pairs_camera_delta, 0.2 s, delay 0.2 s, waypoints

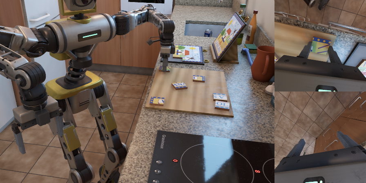R -281 143 817, -1 88 47, 72 -32 62, 110. L 144 -128 1433, -1 88 47, 19 -46 87, 55. Base. Camera 584, 1 -88 -47

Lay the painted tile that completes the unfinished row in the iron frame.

L: position x=+2 y=-21 z=-7 rotation rx=+0.6 ry=-0.2 rz=+0.0 grip=-7 | base forward=+0 left=+0 turn_left=+0.0
